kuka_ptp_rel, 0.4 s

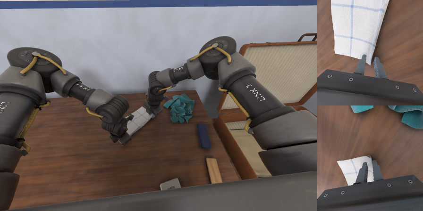R joints 100 0 -124 90 -50 3 49, 540 -5 148, 13 12 -98, -74 -65 -18, 15. L joints 98 12 -121 130 -71 -16 156, 390 163 147, 13 11 -98, -74 -65 -17, 23. Torso joints 677. Base. Head -6 49. Camera 128 -8 710, 66 -7 -75, -10 -100 0

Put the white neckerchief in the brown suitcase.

R: PTP_REL {A1 0.93, A2 -0.67, A3 -1.32, A4 -0.04, A5 -0.89, A6 4.01, A7 0.62}
R: GRIP(23.0)
L: PTP_REL {A1 -0.57, A2 1.88, A3 1.60, A4 0.14, A5 2.37, A6 2.04, A7 -2.26}
